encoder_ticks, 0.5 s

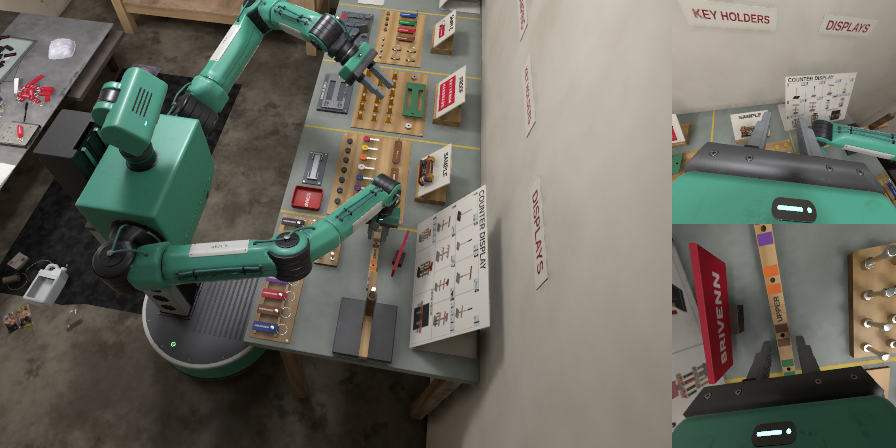R joints 95 -10 -111 52 102 -85 -31, 667 101 47, -1 -18 -98, -100 -1 1, 35. L joints 135 67 -105 111 89 -55 -150, 623 317 454, 81 -29 -50, -34 -94 0, 37. Torso joints 573. Base. Camera 651 -632 1299, -8 51 -85, 98 17 1
3124,1934,789,2636,3207,1078,1694,35,3588,2814,856,3311,3056,1421,342,37,573,0,0,2048

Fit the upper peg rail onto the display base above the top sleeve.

3110,1940,764,2643,3209,1113,1697,35,3589,2813,857,3309,3058,1419,340,37,571,0,0,2048
